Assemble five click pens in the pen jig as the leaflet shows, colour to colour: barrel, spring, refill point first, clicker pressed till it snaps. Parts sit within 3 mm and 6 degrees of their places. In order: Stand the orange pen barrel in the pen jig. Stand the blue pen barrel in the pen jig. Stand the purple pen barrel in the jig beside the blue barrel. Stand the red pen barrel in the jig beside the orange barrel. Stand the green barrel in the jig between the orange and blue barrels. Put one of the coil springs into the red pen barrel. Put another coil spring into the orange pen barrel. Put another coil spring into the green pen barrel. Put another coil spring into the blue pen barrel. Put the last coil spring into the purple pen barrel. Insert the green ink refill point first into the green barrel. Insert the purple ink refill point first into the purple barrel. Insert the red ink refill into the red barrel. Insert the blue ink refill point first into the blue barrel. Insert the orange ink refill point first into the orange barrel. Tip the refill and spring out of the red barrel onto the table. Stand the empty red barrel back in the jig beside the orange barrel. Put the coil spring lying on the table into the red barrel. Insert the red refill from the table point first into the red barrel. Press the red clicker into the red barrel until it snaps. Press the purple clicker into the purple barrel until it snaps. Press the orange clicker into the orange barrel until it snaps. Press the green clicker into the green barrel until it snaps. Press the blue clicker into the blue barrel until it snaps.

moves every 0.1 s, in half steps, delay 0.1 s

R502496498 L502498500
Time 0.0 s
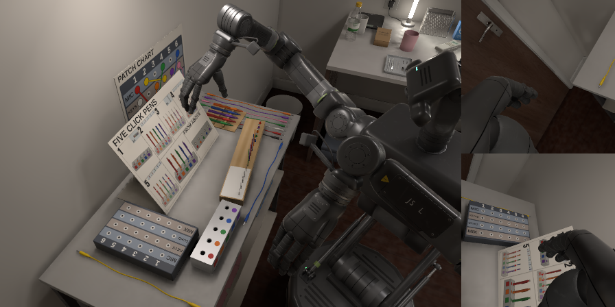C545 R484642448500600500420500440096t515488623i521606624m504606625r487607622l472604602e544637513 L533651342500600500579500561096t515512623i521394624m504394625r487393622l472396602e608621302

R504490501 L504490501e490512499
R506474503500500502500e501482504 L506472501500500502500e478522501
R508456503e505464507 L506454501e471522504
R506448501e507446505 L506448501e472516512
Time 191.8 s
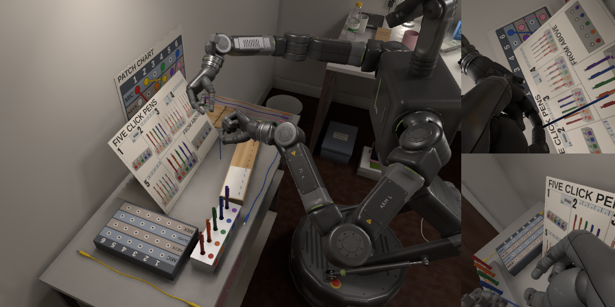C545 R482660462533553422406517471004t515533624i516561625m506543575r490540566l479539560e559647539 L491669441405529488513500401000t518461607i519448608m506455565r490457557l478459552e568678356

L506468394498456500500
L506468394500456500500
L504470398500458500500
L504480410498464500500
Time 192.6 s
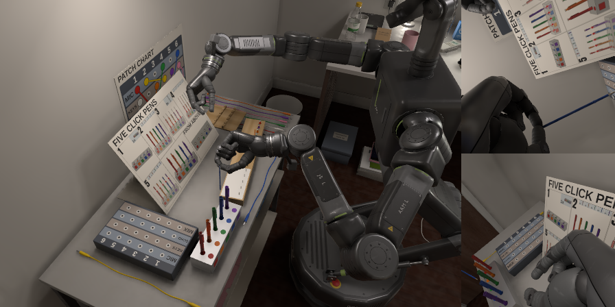C545 R482660462533553422406517471004t515533624i516561625m506543575r490540566l479539560e559647539 L492661402423529443559500420000t518461607i519448608m506455565r490457557l478459552e577672346

hold
hold
hold
L503500505496500501500
L505504509492500501500
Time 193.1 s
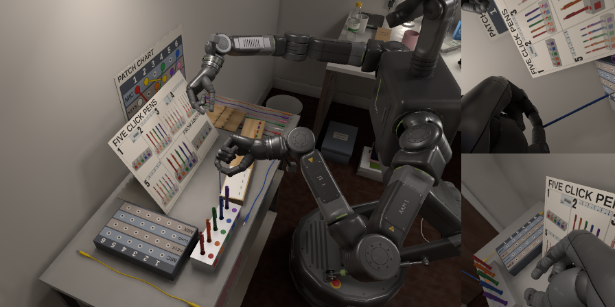C545 R482660462533553422406517471004t515533624i516561625m506543575r490540566l479539560e559647539 L492663401423529443560500420000t518461607i519448608m506455565r490457557l478459552e577672346

L505508509
L503512505
L504524503
L504534501
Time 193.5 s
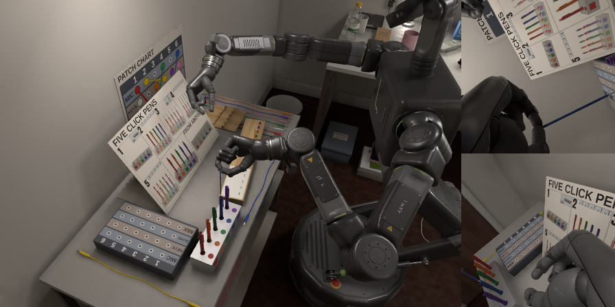C545 R482660462533553422406517471004t515533624i516561625m506543575r490540566l479539560e559647539 L492665402423527442560497420000t518461607i519448608m506455565r490457557l478459552e577673346

L502548500
L502564500
L502572500
L502570500
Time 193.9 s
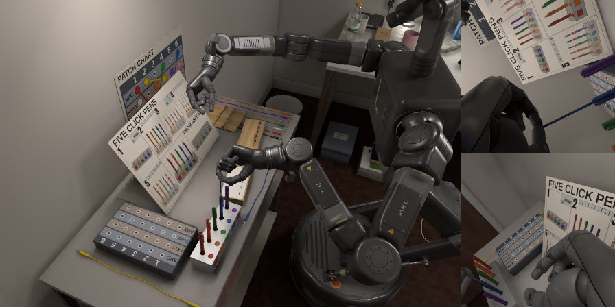C545 R482660462533553422406517471004t515533624i516561625m506543575r490540566l479539560e559647539 L492674402423527442560497420000t518461607i519448608m506455565r490457557l478459552e580677345

L502556502
L504538503
L504520503
hold
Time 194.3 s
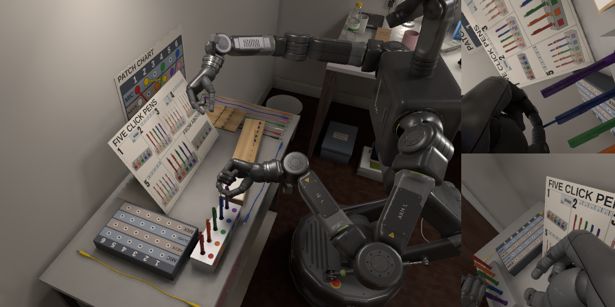C545 R482660462533553422406517471004t515533624i516561625m506543575r490540566l479539560e559647539 L492687402423527442560497420000t518461607i519448608m506455565r490457557l478459552e584681345

hold
hold
L500498502
L500500502
hold
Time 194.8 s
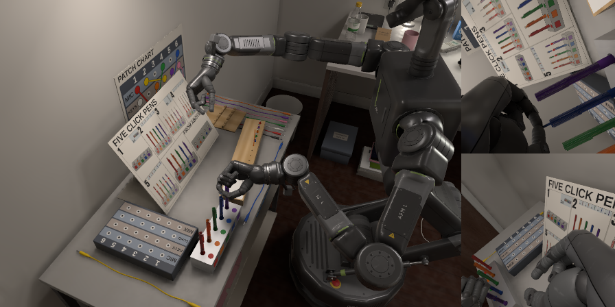C545 R482660462533553422406517471004t515533624i516561625m506543575r490540566l479539560e559647539 L492688402423527442560497420000t518461607i519448608m506455565r490457557l478459552e584682345

hold
hold
L504498501
L504502501
L502506500
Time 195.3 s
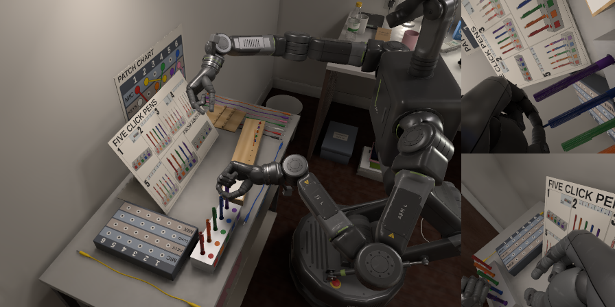C545 R482660462533553422406517471004t515533624i516561625m506543575r490540566l479539560e559647539 L492688402423527442560497420000t518461607i519448608m506455565r490457557l478459552e584682345

L502510500
hold
hold
L502498502
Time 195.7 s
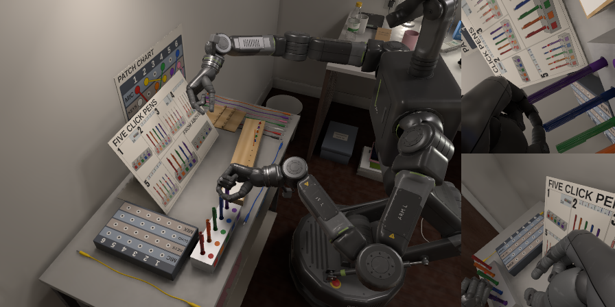C545 R482660462533553422406517471004t515533624i516561625m506543575r490540566l479539560e559647539 L492690402423527442560497420000t518461607i519448608m506455565r490457557l478459552e585682345

hold
hold
hold
Lt501497498i501503498
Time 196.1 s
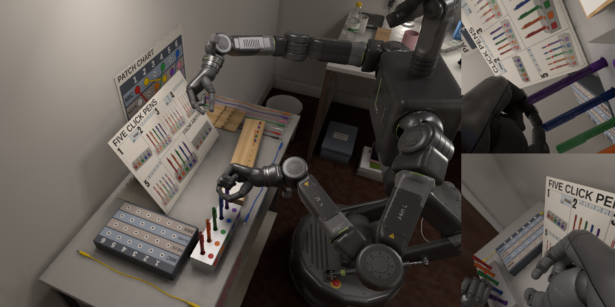C545 R482660462533553422406517471004t515533624i516561625m506543575r490540566l479539560e559647539 L492690402423527442560497420000t518461607i519448608m506455565r490457557l478459552e585682345

Lt500499499i500501499
Lt500501500i500499500
Lt500502500
Lt500503500i500498500
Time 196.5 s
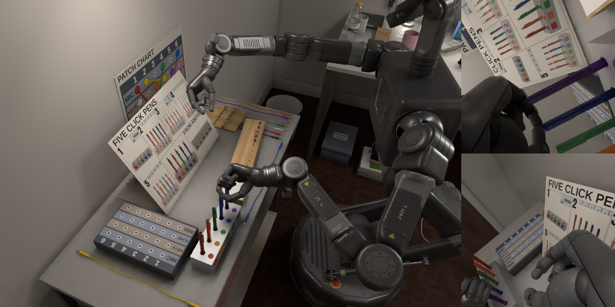C545 R482660462533553422406517471004t515533624i516561625m506543575r490540566l479539560e559647539 L492690402423527442560497420000t518461606i519448608m506455565r490457557l478459552e585682345

Lt500503500i499497500
Lt500505500i499492500m500500501r500501501l500501501
Lt500503500m500502504r500502503l501502503
Lt500501500m500501503r500503504l501502503
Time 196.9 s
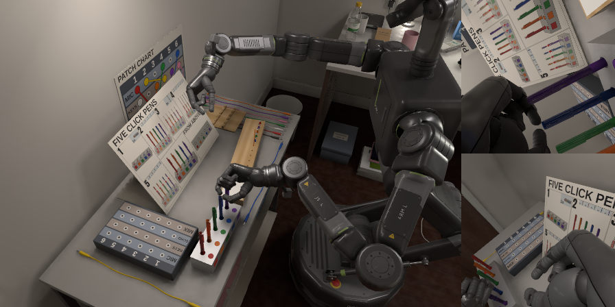C545 R482660462533553422406517471004t515533624i516561625m506543575r490540566l479539560e559647539 L492690402423527442560497420002t518466606i518442608m506455565r490458558l478459552e585682345

Li500499500m500500506r500501506l501501505
Lm500500506
Lr500499503l500500503
Lr500500502l500500502
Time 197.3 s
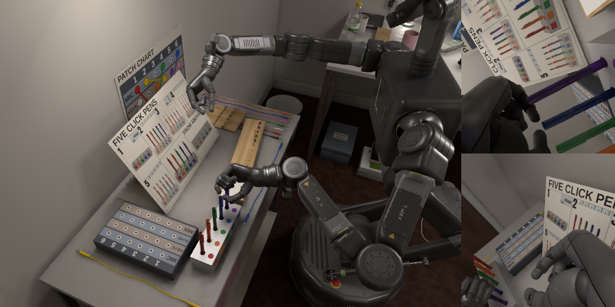C545 R482660462533553422406517471004t515533624i516561625m506543575r490540566l479539560e559647539 L492690402423527442560497420003t518466606i518439608m506456573r490460564l479461558e585682345

hold
Lr500500501
hold
L502494502
L505480507
L508468517
L516474545500502500500
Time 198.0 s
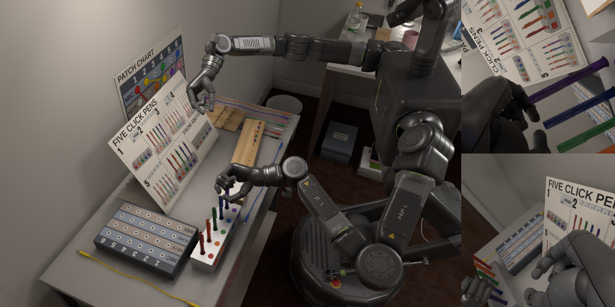C545 R482660462533553422406517471004t515533624i516561625m506543575r490540566l479539560e559647539 L492689402423527442560497420003t518466606i518439608m506457574r490460566l479461559e584682346

L524494574500504500500e464526540
L533504599500506500500
L537506610500506500500
L539508614502508500500
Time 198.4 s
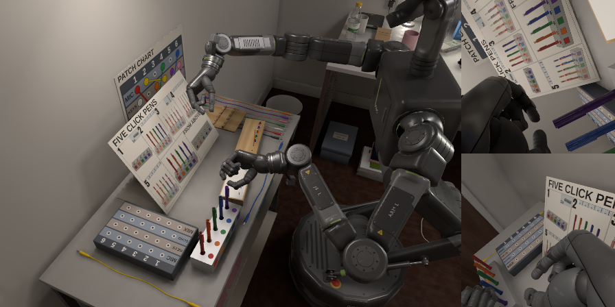C545 R482660462533553422406517471004t515533624i516561625m506543575r490540566l479539560e559647539 L496687414422527443558497419003t518466606i518439608m506457574r490460566l479461559e578686353

L539508614502508500500
L539508612502506500500
L539508612500506500500e463538596
L539508614500508500500e466532598
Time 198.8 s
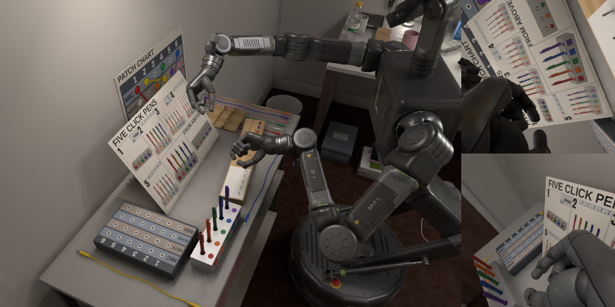C545 R482660462533553422406517471004t515533624i516561625m506543575r490540566l479539560e559647539 L504689437419528448554498416003t518466606i518439608m506457574r490460566l479461559e570697370

L539508612502508500500e474526599
L539508612502506500500
L539508612502506500500
L537508610502508500500
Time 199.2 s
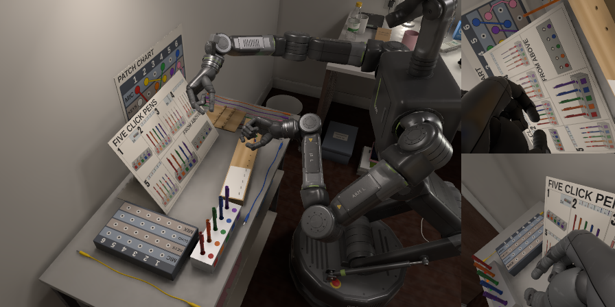C545 R482660462533553422406517471004t515533624i516561625m506543575r490540566l479539560e559647539 L510691457417528451550499414003t518466606i518439608m506456574r490460566l479461559e565703390

L538508608502508500500
L533510595500506500500e499504585
L527512580500506500500
L518518549
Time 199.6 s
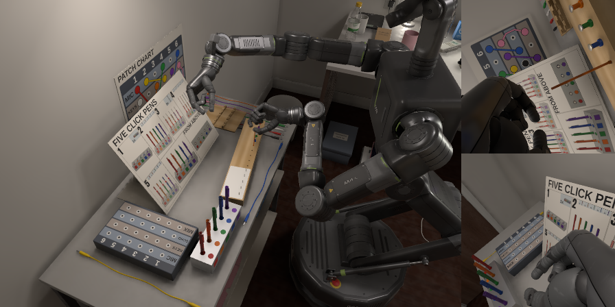C545 R482660462533553422406517471004t515533624i516561625m506543575r490540566l479539560e559647539 L517693479415528455546500411003t518466606i518439608m506457574r490460566l479461559e564706410

L511524524
L505518505
L502506500
R502498498
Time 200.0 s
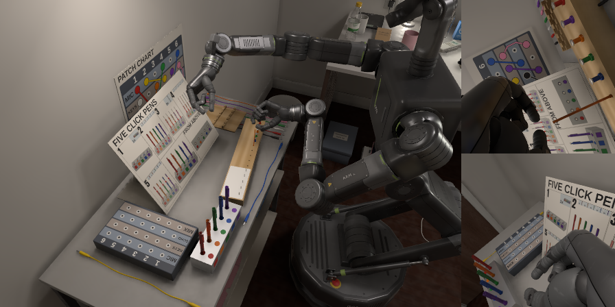C545 R482660462533553422406517471004t515533624i516561625m506543575r490540566l479539560e559647539 L520697488414528457545500411003t518466606i518439608m506456574r490460566l479461559e566707415

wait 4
L501498496
hold
hold
hold
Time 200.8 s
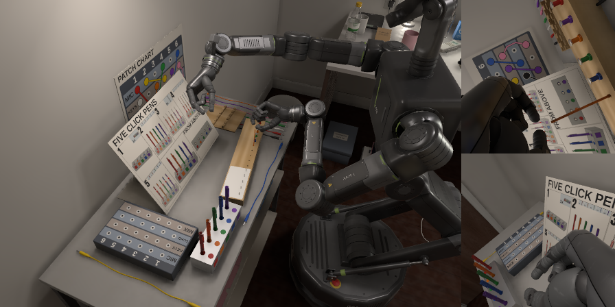C545 R482660462533553422406517471004t515533624i516561625m506543575r490540566l479539560e559647539 L520697488414528457545500411003t518466606i518439608m506456574r490460566l479461559e566707414

L504508501502500498500
L506516501
L506520501
L504516501
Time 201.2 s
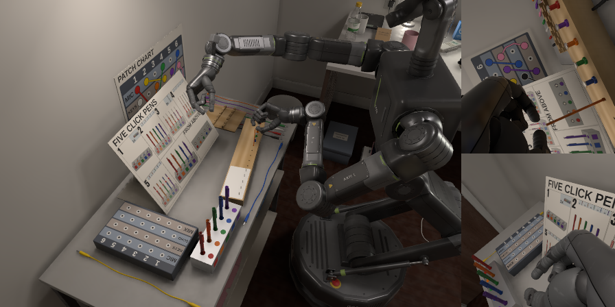C545 R482660462533553422406517471004t515533624i516561625m506543575r490540566l479539560e559647539 L520700488415530457545500411003t518466606i518439608m506457574r490460566l479461559e566707414

L502510498
hold
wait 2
Lt500496500i500505500
L500500500
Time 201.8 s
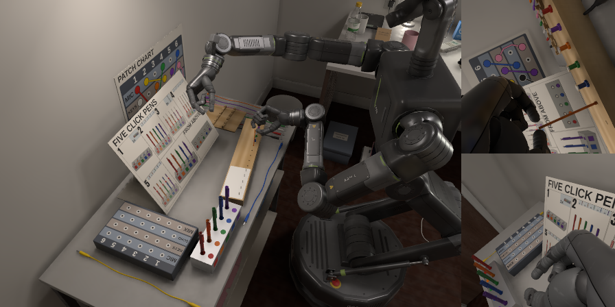C545 R482660462533553422406517471004t515533624i516561625m506543575r490540566l479539560e559647539 L521702488414529457545500410003t518466606i518439608m506456574r490460566l479461559e567708413

Li501506500
Lt500498500i501506499
hold
Lt500498500
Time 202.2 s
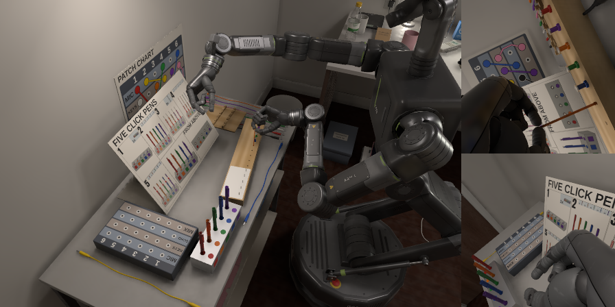C545 R482660462533553422406517471004t515533624i516561625m506543575r490540566l479539560e559647539 L520702488414529457545500410000t518462606i519446608m506456574r490460566l479461559e567708413

Lt500497500
Lt500496500
Lt500499499i500502499
Lt501497497i501505497m500500498r500500498l500500498
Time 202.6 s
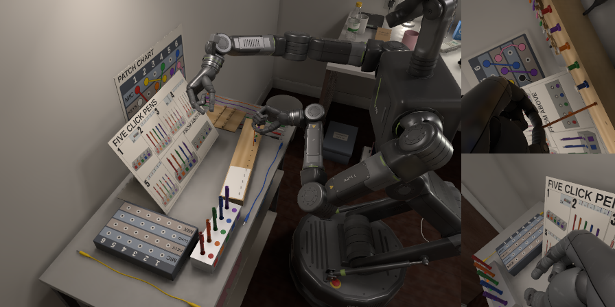C545 R482660462533553422406517471004t515533624i516561625m506543575r490540566l479539560e559647539 L520702488414530457545500410000t517460607i519447608m506456574r490460566l479461559e567708413

Lm500500497r500500497
L502494498m500500497r500500497l501500497
L502480498t500496498m500500497r500500497
L502464498m500500497r500500497l501499498
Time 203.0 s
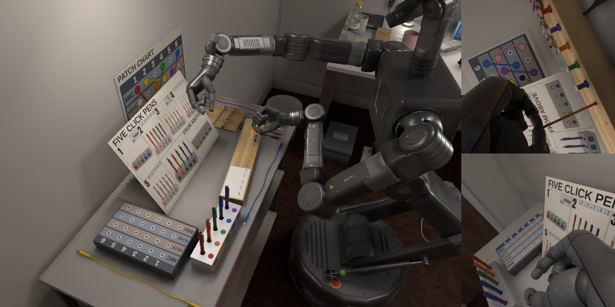C545 R482660462533553422406517471004t515533624i516561625m506543575r490540566l479539560e559647539 L520702488414530457545500410000t518461606i519448608m507456571r490460563l479461557e567708413

L500454498m500500497r500500497l500500498
L499452492e481480505
L494454473m500500497r500499498l500499498
L486454452500498500500
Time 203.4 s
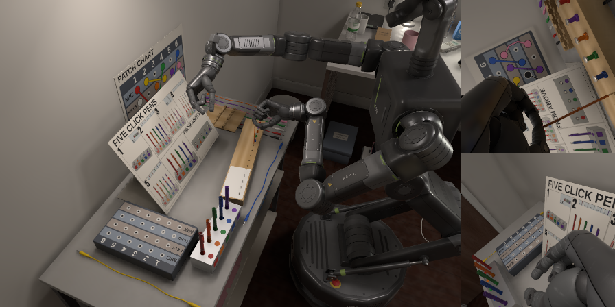C545 R482660462533553422406517471004t515533624i516561625m506543575r490540566l479539560e559647539 L520696488414530457545500410000t518461606i519448608m507456568r490460560l479461555e565706415

L477454430500496500500
L471448415500494500500m500499499r499499499l500499499
L468444407500494500500
L469444403500494500500e486472425
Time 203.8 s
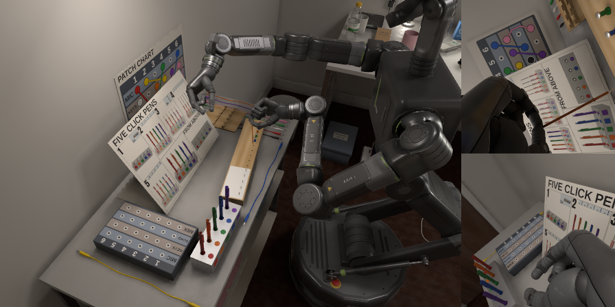C545 R482660462533553422406517471004t515533624i516561625m506543575r490540566l479539560e559647539 L516685475415530456546500411000t518461606i519448608m507456565r490459558l479459553e562703406

L469444401500494502500e489468422
L469442401500494502500
L467444403500494500500
L467444405500494500500
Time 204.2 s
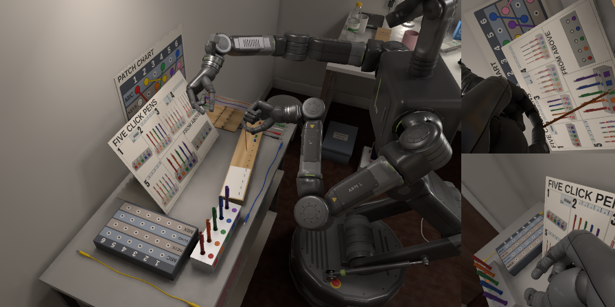C545 R482660462533553422406517471004t515533624i516561625m506543575r490540566l479539560e559647539 L509675455417529453550500413000t518461606i519448608m507455565r490458558l478459552e560697391

L467450403500494500500
L467456399500494500500
L466466394500494500500
L466472392500494500500
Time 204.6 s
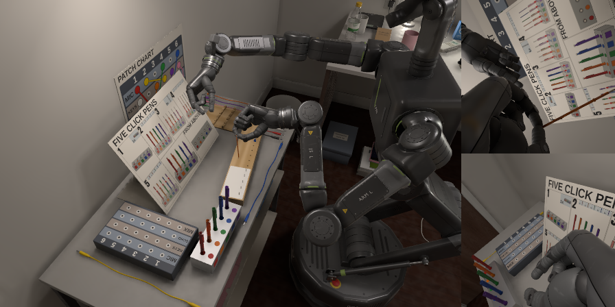C545 R482660462533553422406517471004t515533624i516561625m506543575r490540566l479539560e559647539 L503666438419530450552500415000t518461606i519448608m507455565r490458558l478459552e561691376

L464482392500494500500
L464486394500494502500
L464488392
L464486394500496502500
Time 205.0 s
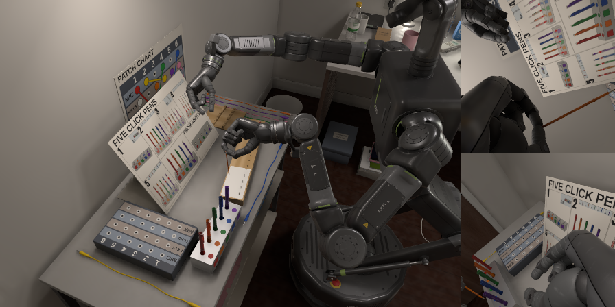C545 R482660462533553422406517471004t515533624i516561625m506543575r490540566l479539560e559647539 L496661416421530447556500417000t518461606i519448608m507455565r490458558l478459552e570685359

L464486392500494500500
L465490398500494500500
L472496411
L477506430500496500500
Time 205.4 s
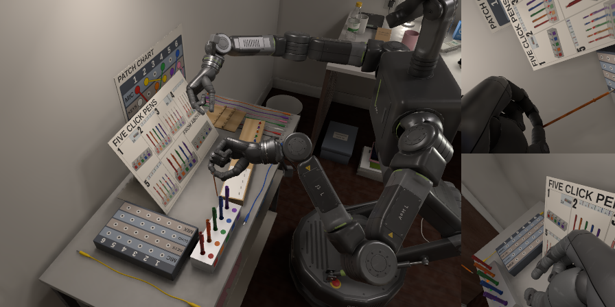C545 R482660462533553422406517471004t515533624i516561625m506543575r490540566l479539560e559647539 L487659392423530444559500419000t518461606i519448608m507455565r490458558l478459552e580679347

L488516456
L496522481
L500516498
hold
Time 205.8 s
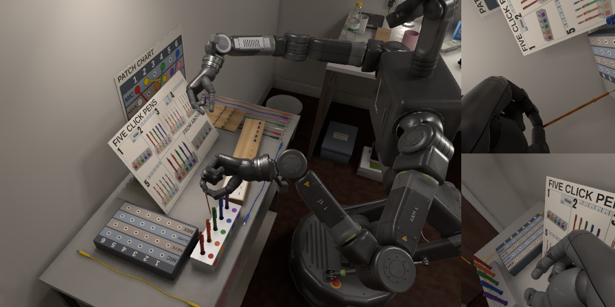C545 R482660462533553422406517471004t515533624i516561625m506543575r490540566l479539560e559647539 L484662382424530443560501420000t518461606i519448608m507455565r490458558l478459552e586677342

hold
hold
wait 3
L503496505
hold
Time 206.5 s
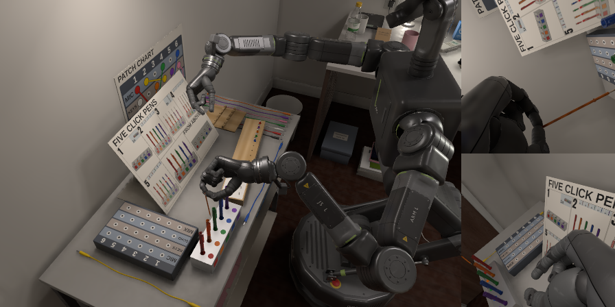C545 R482660462533553422406517471004t515533624i516561625m506543575r490540566l479539560e559647539 L483663382424530442560500420000t518461606i519448608m507455565r490458558l478459552e586677342

hold
hold
L504500503495500503500
L504502503493500507500
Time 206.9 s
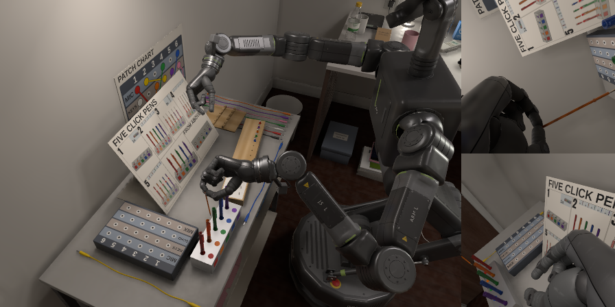C545 R482660462533553422406517471004t515533624i516561625m506543575r490540566l479539560e559647539 L484663382424529442560500420000t518461606i519448608m507455565r490458558l478459552e586678342

L504504503493500509500
L504502503493500509500e509500495
L504502503493500507500
L502500500493500507500
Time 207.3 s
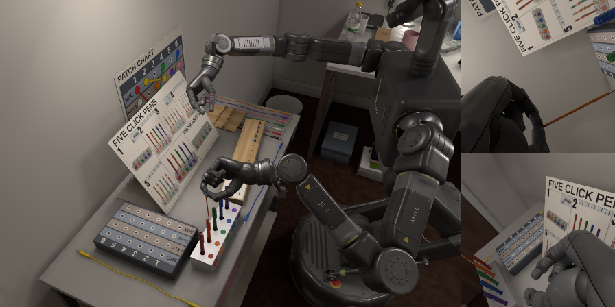C545 R482660462533553422406517471004t515533624i516561625m506543575r490540566l479539560e559647539 L484664382422522441561500420000t518461606i519448608m507455565r490458558l478459552e587678342

L502498500
hold
hold
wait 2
L504494503502500500500t501497499i501505497r500499499
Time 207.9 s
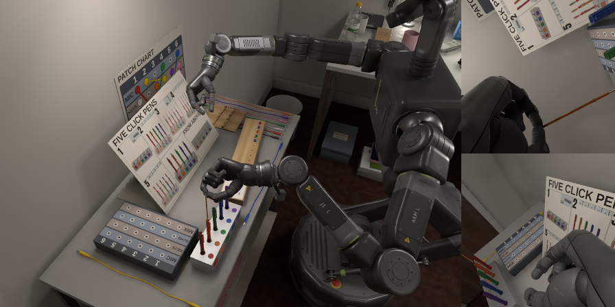C545 R482660462533553422406517471004t515533624i516561625m506543575r490540566l479539560e559647539 L484664382422519441561499420000t518461606i519448608m507455565r490458558l478459552e588679341

L504500503
L502508502
L502524500
L502534500
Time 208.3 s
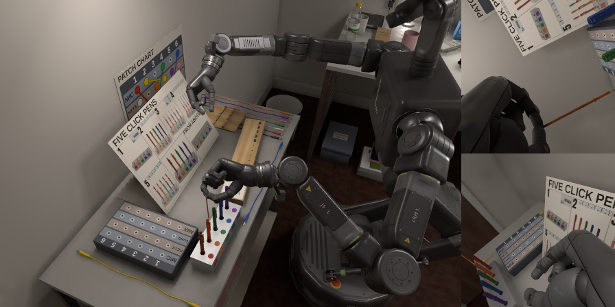C545 R482660462533553422406517471004t515533624i516561625m506543575r490540566l479539560e559647539 L484665382422520441561500420000t518461606i520449608m507455565r490457557l478459552e589679341

L502556502
L502570502
L502576502
L504574503
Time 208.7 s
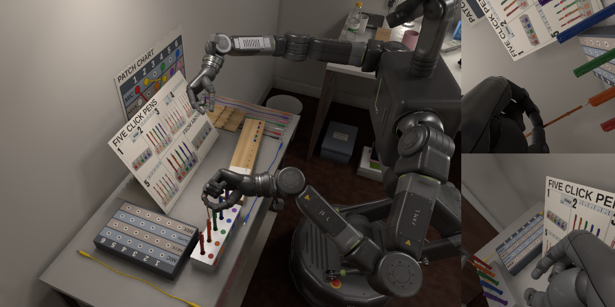C545 R482660462533553422406517471004t515533624i516561625m506543575r490540566l479539560e559647539 L484676382422519441561500420000t517461606i520449608m507455565r490457557l478459552e592683342

L504560503
L504544503
L502522502
hold
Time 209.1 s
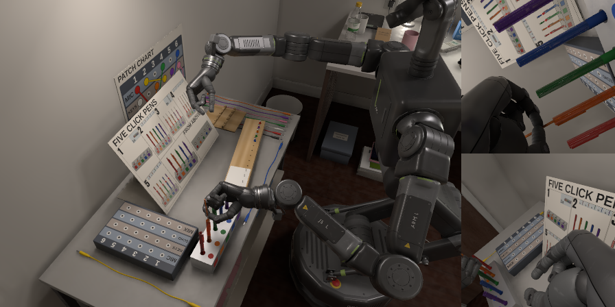C545 R481660462533553422406517471004t515533624i516561625m506543575r490540566l479539560e559647539 L484687382422520441560500420000t518461606i520449608m507455565r490457557l478459552e595688343

hold
hold
L504476503
L502454500
L502430500
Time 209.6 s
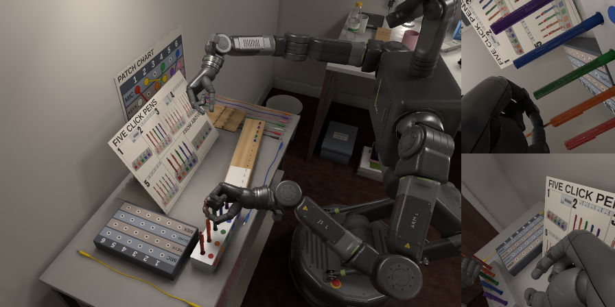C545 R482660462533553422406517471004t515533624i516561625m506543575r490540566l479539560e559647539 L484687382422520441561500420000t518461606i520449608m507455565r490457557l478459552e595688343

L502422502
L504418503
L502422502
L502438502
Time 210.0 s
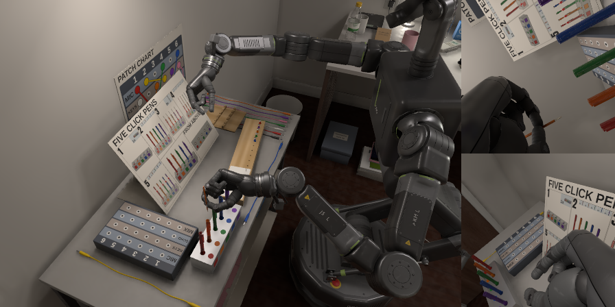C545 R482660462533553422406517471004t515533624i516561625m506543575r490540566l479539560e559647539 L484674382422520441561500420000t518461606i520449608m507455565r490457557l478459552e591682342

L502456502
L504474503
hold
L502496500
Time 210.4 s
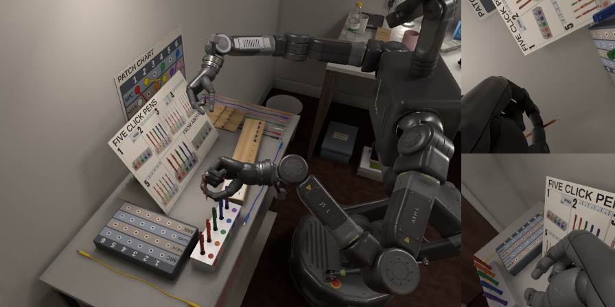C545 R481660462533553422406517471004t515533624i516561625m506543575r490540566l479539560e559647539 L484663382422520441560500420000t518461606i520449608m507455565r490457557l478459552e588678341

hold
hold
hold
L509504519500504500500
L517514539500510500500
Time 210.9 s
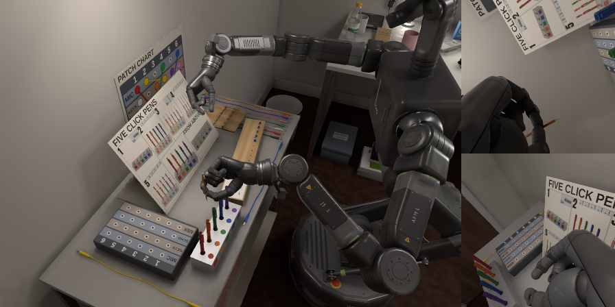C545 R482660462533553422406517471004t515533624i516561625m506543575r490540566l479539560e559647539 L484663382422520441561500420000t518461606i520449608m507455565r490457557l478459552e588678341

L526526560500514502500
L530532575498516502500
L536538588498520502500
L537540596500522502500
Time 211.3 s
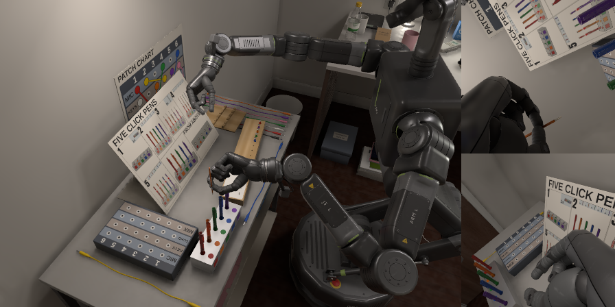C545 R482660462533553422406517471004t515533624i516561625m506543575r490540566l479539560e559647539 L488668392417519447554500416000t518461606i520449608m507455565r490457557l478459552e588682343

L539542598500524502500
L539542596500522502500
L541544598498524502500
L539542598500524502500
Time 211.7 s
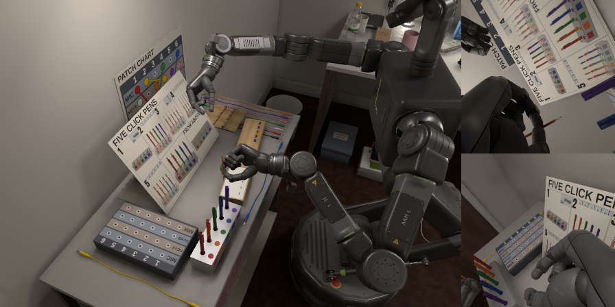C545 R482660462533553422406517471004t515533624i516561625m506543575r490540566l479539560e559647539 L495676412410518460540500408000t518461606i520449608m507455565r490457557l478459552e588690348

L539544598500524502500
L539542598500522502500
L539542598498522502500
L539542596498524502500
